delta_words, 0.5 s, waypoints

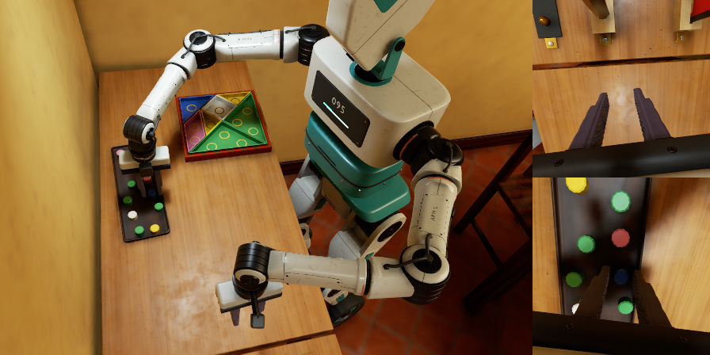R -253 1070 767, 0 100 0, 97 0 23, 36. L 34 978 364, 0 100 0, -95 0 -31, 40. Base. Camera 1096, 6 79 62, 100 -8 0

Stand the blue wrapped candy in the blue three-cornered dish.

R up 12 close 36 L right 0 B500500500
